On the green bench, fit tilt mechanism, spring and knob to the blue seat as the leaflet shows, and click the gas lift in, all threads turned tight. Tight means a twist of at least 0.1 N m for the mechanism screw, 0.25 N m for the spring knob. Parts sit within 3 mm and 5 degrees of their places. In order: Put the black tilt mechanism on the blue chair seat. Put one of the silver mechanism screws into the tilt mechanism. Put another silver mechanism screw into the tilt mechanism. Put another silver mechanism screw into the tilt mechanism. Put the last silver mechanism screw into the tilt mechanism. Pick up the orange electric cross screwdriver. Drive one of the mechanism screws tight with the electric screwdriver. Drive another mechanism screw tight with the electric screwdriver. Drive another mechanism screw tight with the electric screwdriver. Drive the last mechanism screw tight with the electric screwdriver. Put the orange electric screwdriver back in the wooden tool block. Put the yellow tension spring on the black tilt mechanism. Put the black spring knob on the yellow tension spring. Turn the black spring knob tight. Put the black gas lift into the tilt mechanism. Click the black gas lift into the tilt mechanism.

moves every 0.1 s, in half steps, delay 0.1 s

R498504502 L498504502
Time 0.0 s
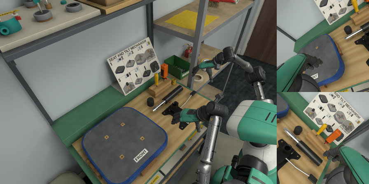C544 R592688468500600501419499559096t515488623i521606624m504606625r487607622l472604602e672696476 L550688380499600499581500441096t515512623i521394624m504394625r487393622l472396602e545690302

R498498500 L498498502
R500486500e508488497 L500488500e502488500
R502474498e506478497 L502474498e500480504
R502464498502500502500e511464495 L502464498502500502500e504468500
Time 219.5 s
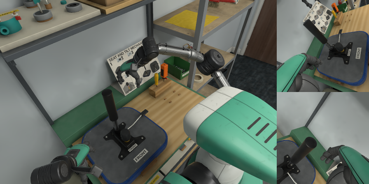C544 R486636405499600501410499545070t515504624i524589625m506589625r490540566l478539559e580629423 L449656320500600500498500400096t515512623i521394624m504394625r487393622l472396602e472658233

R530506502
hold
hold
hold
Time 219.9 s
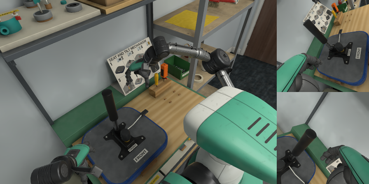C544 R494637406500600500410500544070t515504624i524589625m506589625r490540566l478539559e586630426 L449656320500600500498500400096t515512623i521394624m504394625r487393622l472396602e472658233

hold
hold
hold
hold
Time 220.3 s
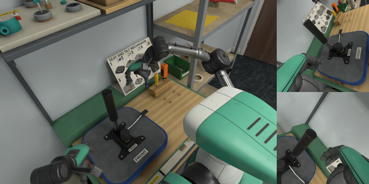C544 R494637406500600500410500544070t515504624i524589625m506589625r490540566l478539559e585630426 L449656319500600500498500400096t515512623i521394624m504394625r487393622l472396602e472658233

hold
hold
hold
hold
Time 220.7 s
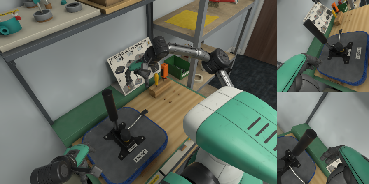C544 R494637406500600500410500544070t515504624i524589625m506589625r490540566l478539559e585630426 L449656319500600500498500400096t515512623i521394624m504394625r487393622l472396602e472658233

hold
hold
hold
hold
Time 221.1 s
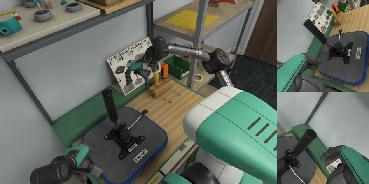C544 R494637406500600500410500544070t515504624i524589625m506589625r490540566l478539559e585630426 L449656319500600500498500400096t515512623i521394624m504394625r487393622l472396602e472658233

done
